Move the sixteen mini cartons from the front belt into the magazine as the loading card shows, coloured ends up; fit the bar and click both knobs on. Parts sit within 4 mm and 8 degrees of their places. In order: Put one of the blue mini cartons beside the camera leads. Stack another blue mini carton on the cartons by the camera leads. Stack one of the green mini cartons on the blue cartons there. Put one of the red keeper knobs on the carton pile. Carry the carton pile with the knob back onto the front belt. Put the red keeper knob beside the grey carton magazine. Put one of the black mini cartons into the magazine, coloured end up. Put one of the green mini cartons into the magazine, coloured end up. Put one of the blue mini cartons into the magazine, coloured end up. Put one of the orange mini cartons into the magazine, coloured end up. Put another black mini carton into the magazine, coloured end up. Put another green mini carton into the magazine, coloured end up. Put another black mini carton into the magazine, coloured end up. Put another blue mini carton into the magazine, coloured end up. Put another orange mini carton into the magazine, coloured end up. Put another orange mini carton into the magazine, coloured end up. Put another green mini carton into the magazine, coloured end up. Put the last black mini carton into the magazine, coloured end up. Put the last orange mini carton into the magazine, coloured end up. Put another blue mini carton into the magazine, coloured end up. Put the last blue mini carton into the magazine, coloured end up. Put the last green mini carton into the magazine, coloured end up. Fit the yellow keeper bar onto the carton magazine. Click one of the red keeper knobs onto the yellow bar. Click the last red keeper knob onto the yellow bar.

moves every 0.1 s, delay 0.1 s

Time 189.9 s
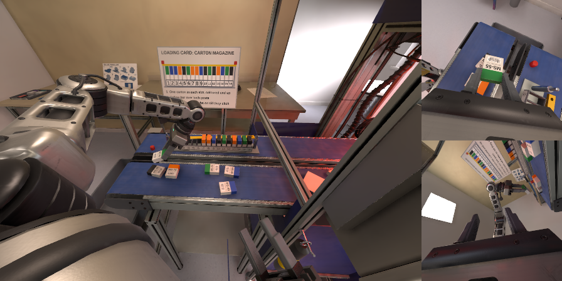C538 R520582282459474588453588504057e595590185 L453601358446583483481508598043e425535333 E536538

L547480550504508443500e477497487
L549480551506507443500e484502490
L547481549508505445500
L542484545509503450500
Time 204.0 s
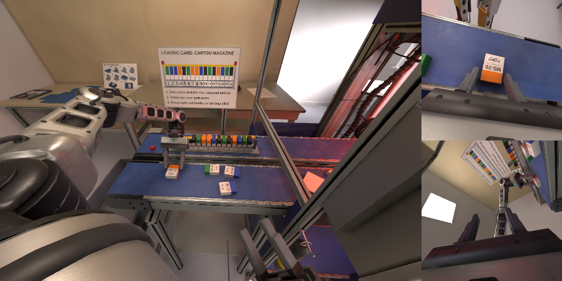C538 R520583282459474588453588504057e595590185 L459620352495577436400500508056e428542334 E536538

L500500500
L500500500500500500484
hold
hold
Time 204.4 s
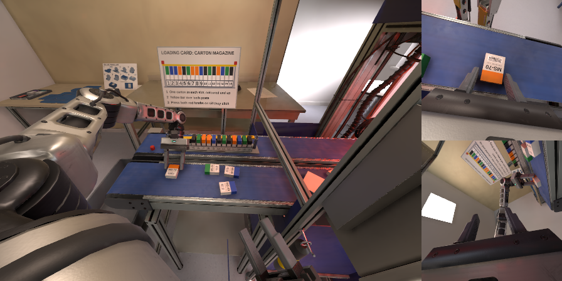C538 R520583282459474588453588504057e595590185 L459620351495577436400500508051e428543334 E536538

hold
hold
L500500500500500500495
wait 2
L500487500
L500474502501501498500
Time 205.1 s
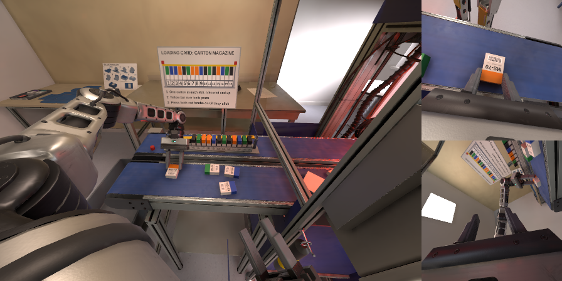C538 R520583282459474588453588504057e595590185 L459620351495577436400500508043e428542334 E536538

L504466514505507490500
L508466528509515480500
L512470541514522471500
L514475547519526466500
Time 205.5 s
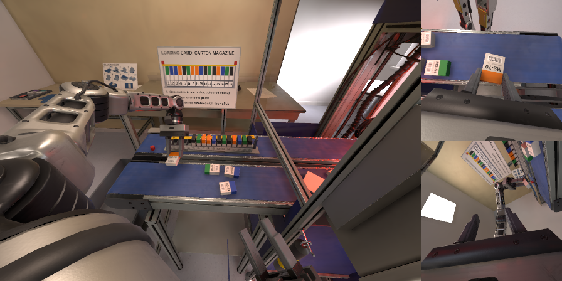C538 R520583282459474588453588504057e595590185 L462606360502583444405518524043e424538333 E536538

L514478547522528464500e498494498
L514480544524529464500e497497500
L513481539526528465500e493499497
L511482534528527465500
